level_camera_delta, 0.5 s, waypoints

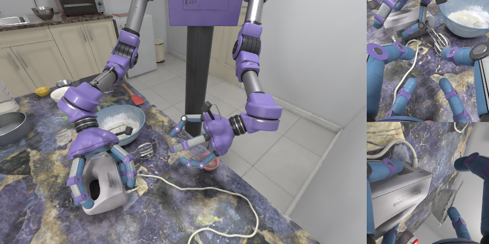R -204 456 215, 39 61 -69, -25 -65 -72, 122, tips 0 -70 178, 72 0 179, 0 72 179, -111 5 176. L -6 425 347, -87 50 -1, -36 -62 70, 70, tips 0 45 179, 45 0 179, 0 -45 179, -45 0 179. Camera 544, 1 67 74, 100 -1 0

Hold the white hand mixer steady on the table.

R499497501501500500485t500520497i500500500m500500500r530486506 L500500500500500500501t500500500i500500500m500500500r500500500
